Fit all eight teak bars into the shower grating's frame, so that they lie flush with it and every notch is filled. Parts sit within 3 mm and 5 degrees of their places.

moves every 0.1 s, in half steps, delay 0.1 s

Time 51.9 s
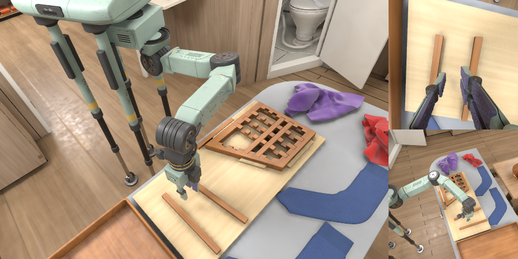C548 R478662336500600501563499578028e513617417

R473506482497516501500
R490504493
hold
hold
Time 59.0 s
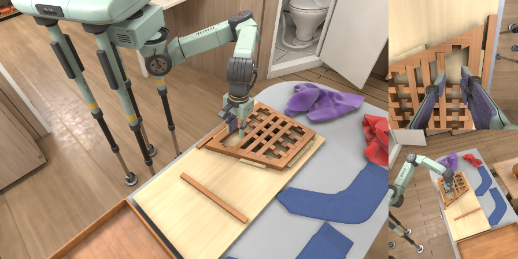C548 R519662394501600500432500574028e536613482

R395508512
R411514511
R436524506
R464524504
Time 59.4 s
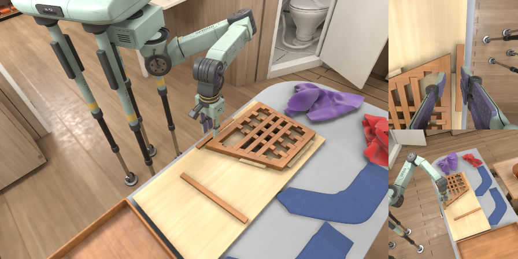C548 R498663397501600500432501574028e535610479

R486514502
hold
hold
R500500500
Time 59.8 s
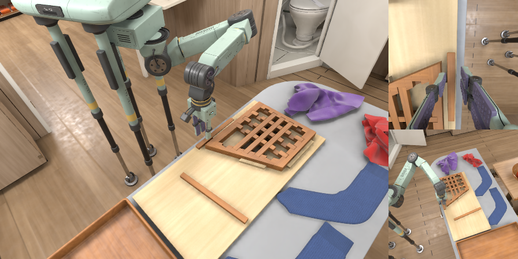C548 R493667397500600500432500574028e535610477

R500504500
R500510500
R500512500
R500510500
R500510500
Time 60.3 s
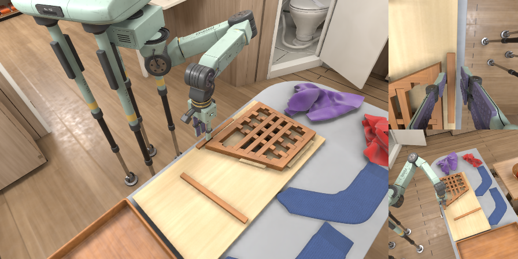C548 R493668397500600500432500574028e536611477

R500510500
R500510500
R500510500
R500510500
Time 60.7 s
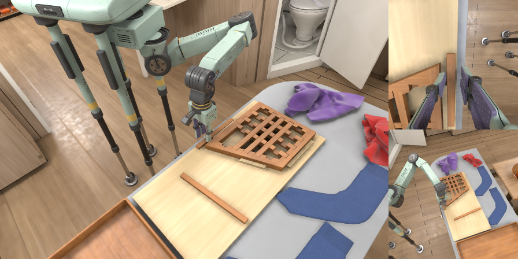C548 R493670397500600500432500574028e536612477

R500510500
R500510500
R500510500
R500508500
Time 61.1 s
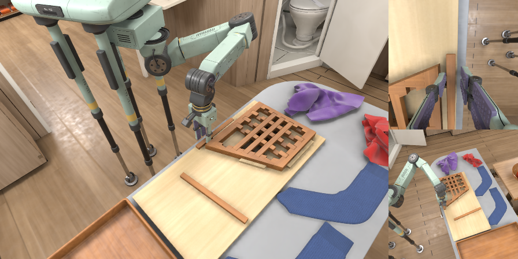C548 R493673397500600500432500574028e536613477

hold
R500502500
hold
hold
R504500497500500500488
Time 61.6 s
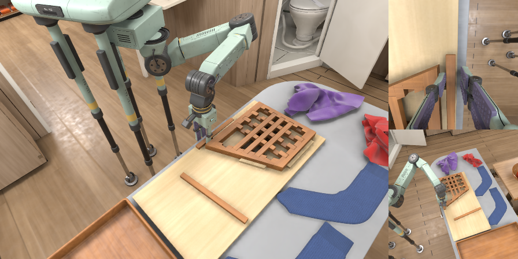C548 R493674397500600500432500574028e536613477

R505500496500500500472
R505500496
hold
hold
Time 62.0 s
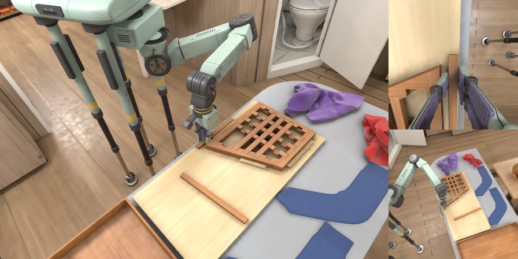C548 R494674396500600500432500574018e536614476

hold
hold
hold
hold
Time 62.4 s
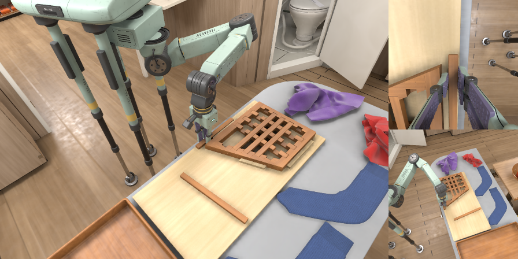C548 R494674396500600500432500574017e536614476

R502474501
R508448497
R540442487
R574454475
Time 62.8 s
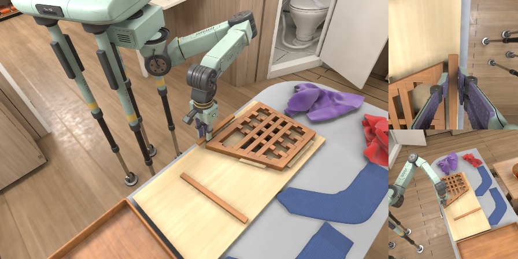C548 R496667396500600500432500574017e536611477

R595474468
R606490464501500498500
R609498463
R608502465
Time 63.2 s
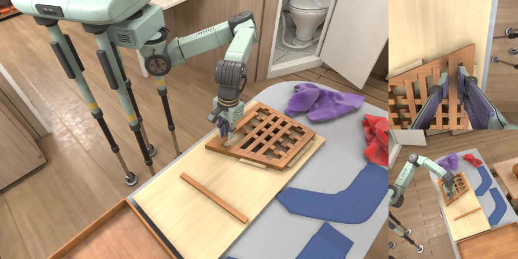C548 R516662389499600501432499574017e536611477

R608502465
R609502463
R609504463500500496500
R600510466
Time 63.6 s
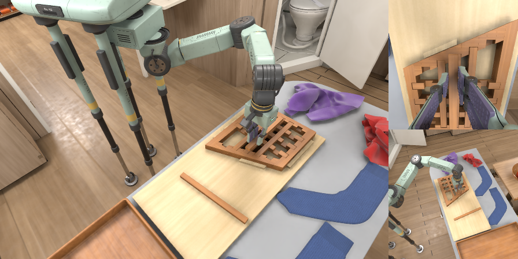C548 R539662382499600501432499574017e536614471

R574522473
R548532484
R520524492
R505508498
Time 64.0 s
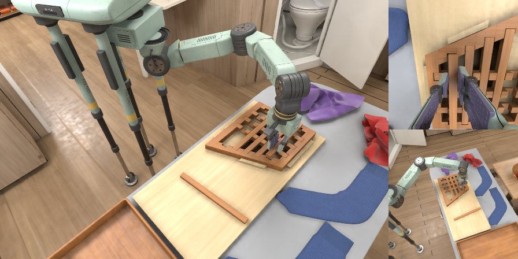C548 R554667377500600501432499574017e536617464

hold
R500500500
hold
R500504500502500501500
R500508500
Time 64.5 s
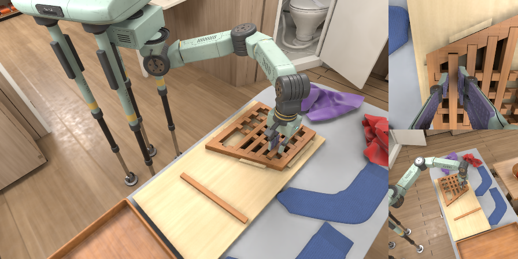C548 R554667377501600501432500574017e536618464

R498508499
R497504501
R498502499
R502502496
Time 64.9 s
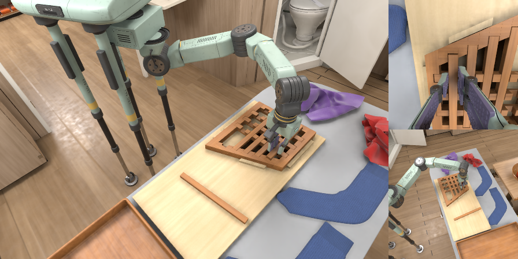C548 R554668377501600501432500574017e536618464

R499504497
R496504500
R499502502497500501500
R502502501
